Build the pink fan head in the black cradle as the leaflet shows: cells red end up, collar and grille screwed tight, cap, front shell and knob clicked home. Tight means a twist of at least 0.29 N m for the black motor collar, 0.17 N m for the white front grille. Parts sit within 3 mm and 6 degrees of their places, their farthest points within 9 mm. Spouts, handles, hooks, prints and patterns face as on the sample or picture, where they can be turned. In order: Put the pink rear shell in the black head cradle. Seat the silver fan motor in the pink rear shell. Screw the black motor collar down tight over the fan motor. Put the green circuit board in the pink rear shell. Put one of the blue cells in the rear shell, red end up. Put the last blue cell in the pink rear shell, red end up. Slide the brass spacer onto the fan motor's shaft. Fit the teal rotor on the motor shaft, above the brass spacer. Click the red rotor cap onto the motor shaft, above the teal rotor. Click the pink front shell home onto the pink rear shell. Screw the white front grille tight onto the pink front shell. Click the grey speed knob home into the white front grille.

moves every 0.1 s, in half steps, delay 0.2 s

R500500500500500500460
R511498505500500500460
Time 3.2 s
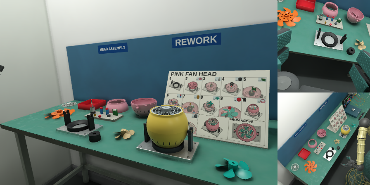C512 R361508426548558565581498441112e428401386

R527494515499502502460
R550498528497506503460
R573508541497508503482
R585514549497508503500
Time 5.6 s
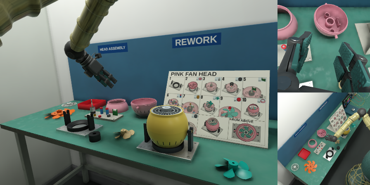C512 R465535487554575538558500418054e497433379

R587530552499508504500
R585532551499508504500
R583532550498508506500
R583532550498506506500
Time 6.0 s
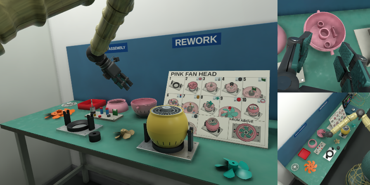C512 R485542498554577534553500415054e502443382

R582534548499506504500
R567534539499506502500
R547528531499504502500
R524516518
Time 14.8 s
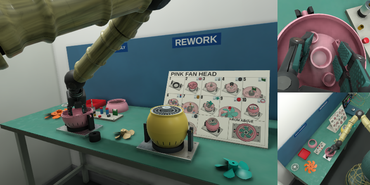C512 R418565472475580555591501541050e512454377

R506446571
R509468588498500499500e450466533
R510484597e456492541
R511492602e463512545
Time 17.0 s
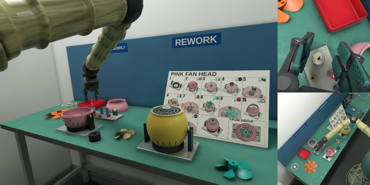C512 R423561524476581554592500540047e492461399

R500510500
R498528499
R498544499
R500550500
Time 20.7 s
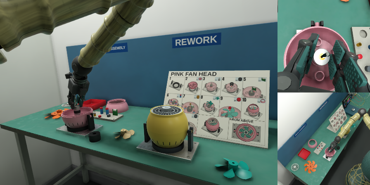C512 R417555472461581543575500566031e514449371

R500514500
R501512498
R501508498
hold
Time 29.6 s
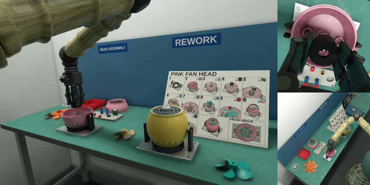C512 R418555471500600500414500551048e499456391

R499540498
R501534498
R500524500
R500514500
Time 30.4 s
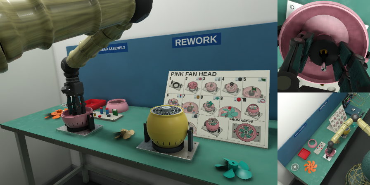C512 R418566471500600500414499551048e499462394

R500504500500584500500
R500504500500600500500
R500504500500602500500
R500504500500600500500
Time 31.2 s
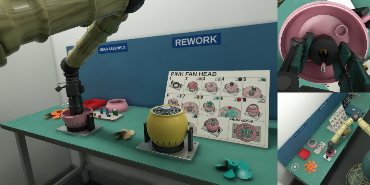C512 R418566471500600501513499599048e493452394

R500502500499600502500
R498502499500602500500e467460505
R498502499500602500500
R498502499500602500500
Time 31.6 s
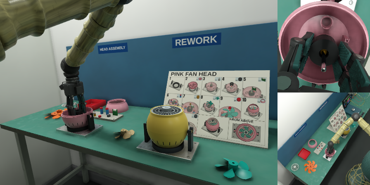C512 R418566471500600500577500563048e488445395

R500502500500600500500e462460501
R502502501500600500500
R500502500500600500500
R500502500500600500500e451456502
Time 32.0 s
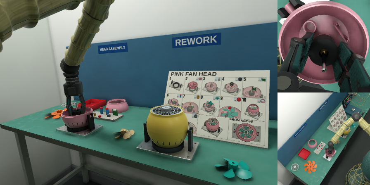C512 R418566471500600500600500492048e479436396

R501502498502600501500
R500502500502600501500
R500500500500600500500
R500500500500600500500e434460505
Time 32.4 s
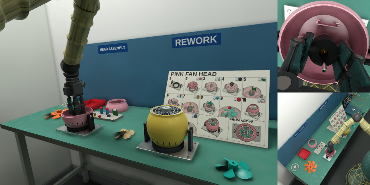C512 R418566471500600500566500425048e468427396

R500500500500600500500
R500500500500600500500
R500500500500592500500
R500500500500556500500
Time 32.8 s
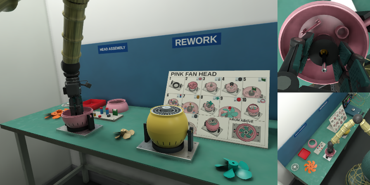C512 R418566471500600500496500400048e454419397

R500500500501520498500
hold
hold
R498500499500500500512
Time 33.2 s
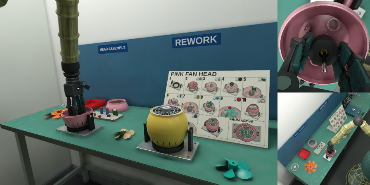C512 R418566471500600500461500408048e449417397

hold
hold
hold
R500500500500492500500
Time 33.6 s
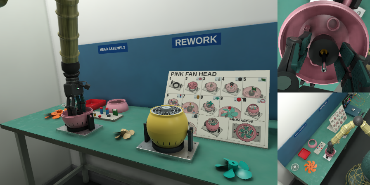C512 R418566471500600500461500408061e449417397

R500500500500454500500e545518497
R500500500500416500500e585538495
R502500499500400500500
R502500501500398500500
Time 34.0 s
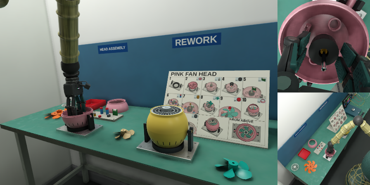C512 R418566471500600500484500401061e458421396

R498500499500396500500
R498500499500396500500
R502500501500396500500e554540496
R502500501500396500500
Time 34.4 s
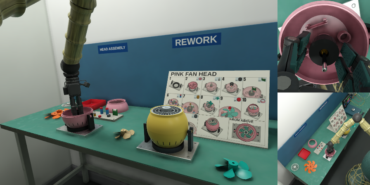C512 R418566471500600500559500419061e474431396

R498500499500398500500
R498500499499398502500
R500500500499396502500e539540497
R500502500500396500500
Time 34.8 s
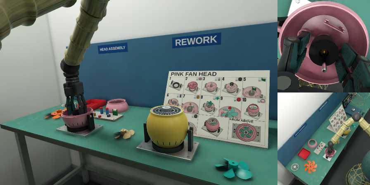C512 R418566471500600500599500484061e484441395

R498500499500396500500
R498500501500396500500
R500500500500396500500
R500500500500398500500
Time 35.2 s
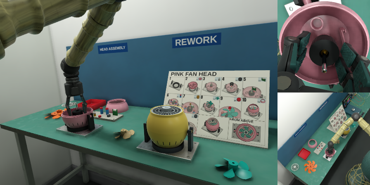C512 R418566471500600500580500560061e491449395

R498500499500398500500
R498500499500396500500
R502500501500396500500
R500500500500396500500
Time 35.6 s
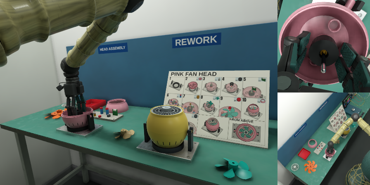C512 R418566471500600500515500599061e496457394

R500502500500396500500e511522499
R498500499500396500500
R500500500500396500500
R500500500500396500500
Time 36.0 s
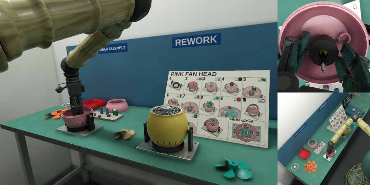C512 R418566471500600500440500580061e499462394

R500500500500396500500
R498500499500396500500
R498500501500396500500
R500502500500404500500
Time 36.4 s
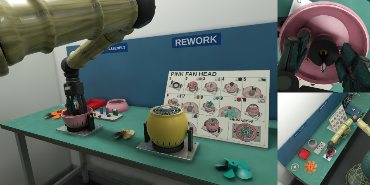C512 R418566471500600500401500513061e502467393

R500500500500440500500
hold
hold
R500500500500500500475
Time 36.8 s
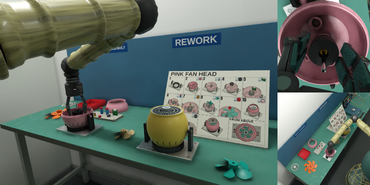C512 R418566471500600500409499458061e503470393

hold
hold
hold
R498500499500508500500
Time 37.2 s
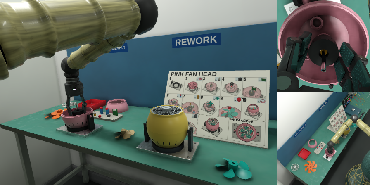C512 R418566471500600500409499458048e503470393

R500500500500544500500
R500500500500584500500
R498500499500602500500
R498500499500604500500
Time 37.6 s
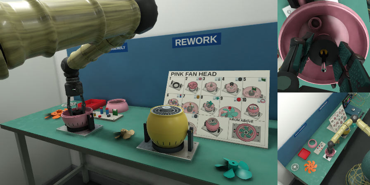C512 R418566471500600500402500480048e502468393

R500500500500604500500
R500500500500604500500
R498500499500604500500
R498500499500604500500
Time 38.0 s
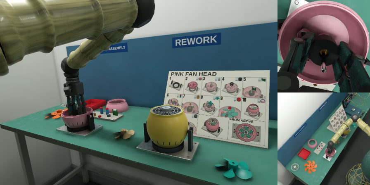C512 R418566471500600500417500556048e500463394

R500500500500602500500
R500500500500604500500
R500500500500604500500
R500500500500604500500
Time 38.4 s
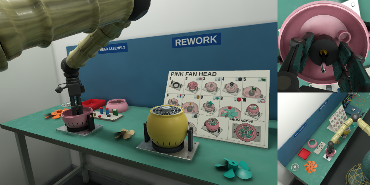C512 R418566471500600500481500598048e497457394

R498500499500604500500
R500500500500604500500
R500500500500604500500
R500500500500604500500
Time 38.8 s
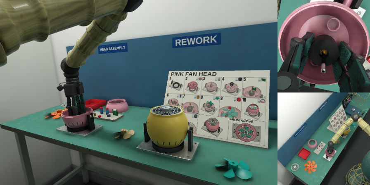C512 R418566471500600500556500583048e492451395

R498500499500604500500
R500500500500604500500e466458502
R500500500500604500500
R500500500500604500500
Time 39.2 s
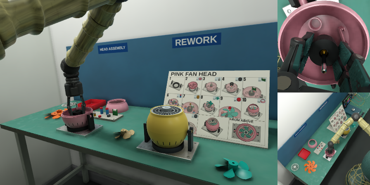C512 R418566471500600500598500518048e486443395

R500500500500604500500
R500500500500604500500e453456502
R500500500500602500500
R500500500500604500500
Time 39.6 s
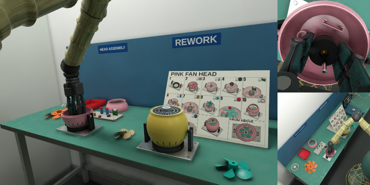C512 R418566471500600500582500442048e477434396

R500500500500604500500
R500500500500604500500e434456503
R498500499500602500500
R498500499500596500500
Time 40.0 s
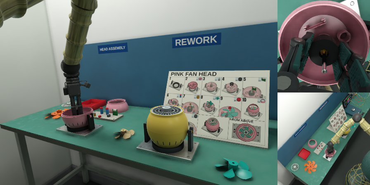C512 R418566471500600500517500401048e464425396

R500500500500560500500
hold
R500500500500502500500
hold
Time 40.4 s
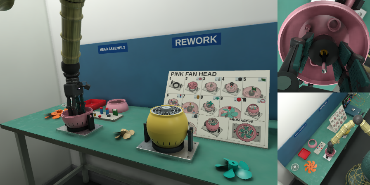C512 R418566471500600500462500408048e455420397

R500500500500500500512
hold
hold
hold
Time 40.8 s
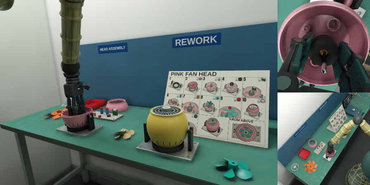C512 R418566471500600500462500408054e455420397

R498500499500492500500
R498500499500456500500
R500500500500418500500
R502500501500400500500
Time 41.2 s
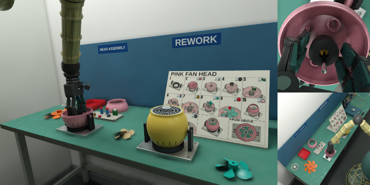C512 R418566471500600500468500405060e458422397

R500500500502396501500e562536496
R498498499502396501500
R498498499500396500500
R500502500500396500500
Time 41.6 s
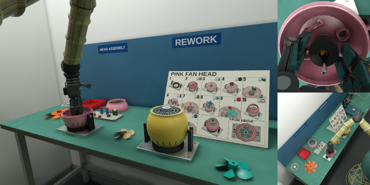C512 R418566471500600500541500409060e472430396

R502502501500396500500
R501500498500398500500e541538496
R498500499500398500500
R498500499500396500500
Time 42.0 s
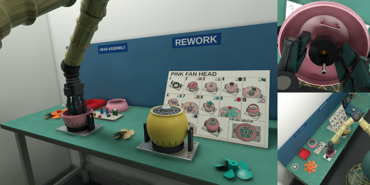C512 R418566471500600500594500466060e483439395

R500500500500396500500
R502500501500396500500
R498500499500396500500
R498500499500396500500
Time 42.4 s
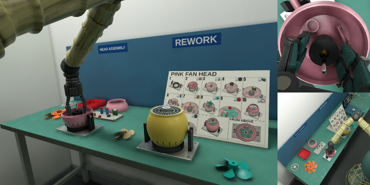C512 R418566471500600500591500542060e491449395

R500500500500396500500
R500500500500398500500e515526498
R500500500500398500500
R498500499500396500500
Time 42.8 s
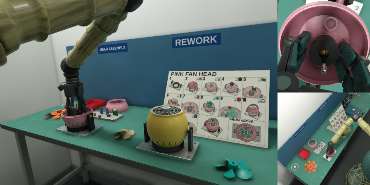C512 R418566471500600500533500594060e495456394

R498502499500396500500
R500500500500396500500
R500500500500396500500
R500500500500396500500
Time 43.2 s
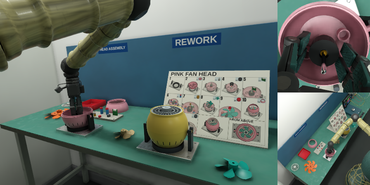C512 R418567471500600500457500590060e499462394

R499500502500396500500
R500500500500396500500
R498500499500396500500
R498500499500396500500
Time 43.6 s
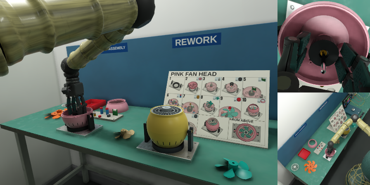C512 R418567471500600500405500533060e501467393

R500500500500404500500
R500500500500440500500
R500500500
hold
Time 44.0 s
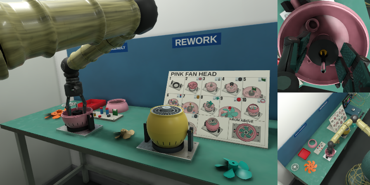C512 R418567471500600500408499462060e503471393

R500500500500500500475
hold
hold
hold
hold
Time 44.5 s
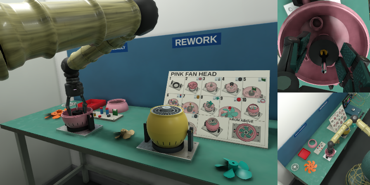C512 R418567471500600499409499458060e503471393

hold
hold
hold
R500500500501508498500
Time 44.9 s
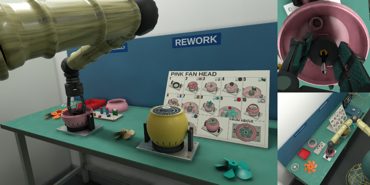C512 R418567471500600499409499458049e503471393

R500500500501544498500
R500500500500584500500
R500500500500600500500
R498500499500604500500
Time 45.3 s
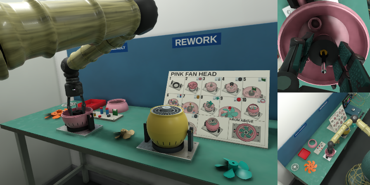C512 R418567471500600500402500480048e502469393

R498500499500604500500
R498500499500604500500
R498500499501604498500
R498500499500604500500
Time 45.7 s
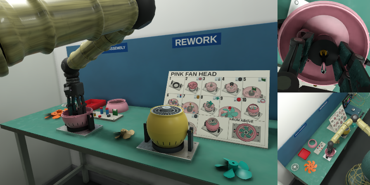C512 R418567471499600500417500555048e500464394

R500500500500604500500
R500500500500604500500
R500500500500604500500
R500500500500604500500
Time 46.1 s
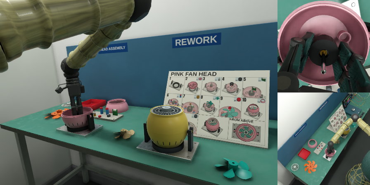C512 R418567471500600500481500598048e497459394

R500500500500604500500
R500500500500604500500
R500500500500604500500
R500500500500604500500
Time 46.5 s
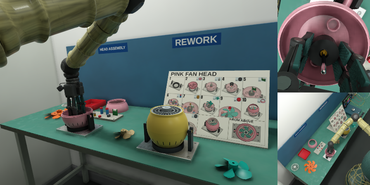C512 R418567471500600500556500583048e493452394

R498500499500604500500
R498500499500604500500e468460503
R500500500499602502500
R500500500500602500500
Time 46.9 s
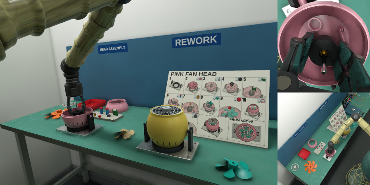C512 R418567471500600500598500518048e487444395

R500500500500604500500e457456504
R500500500500604500500
R498500499500604500500
R498500499500604500500
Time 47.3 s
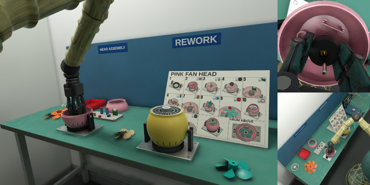C512 R418567471500600500582500443048e478435396

R500500500500604500500
R500500500500604500500e436456505
R500500500500604500500
R500500500500596500500
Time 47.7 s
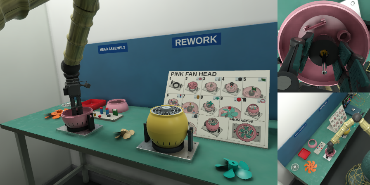C512 R418567471500600500517500401048e466426396

R500500500500558500500
R500500500500520500500
hold
hold
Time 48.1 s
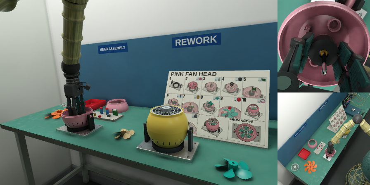C512 R418567471499600500462500408048e458421397

R500500500501500498512
hold
hold
hold
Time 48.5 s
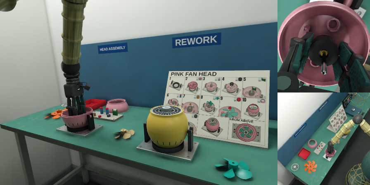C512 R418567471500600500461500408060e457421397

R500500500499476502500
R498500499500434500500
R500500500500406500500
R500500500500396500500e562540496
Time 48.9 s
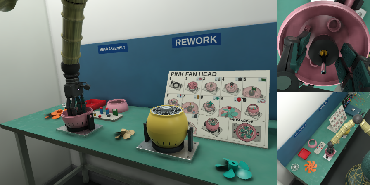C512 R418567471500600500475500403060e462424397

R500500500500396500500
R498500499500396500500
R500500500500396500500
R502502501500398500500e547540496
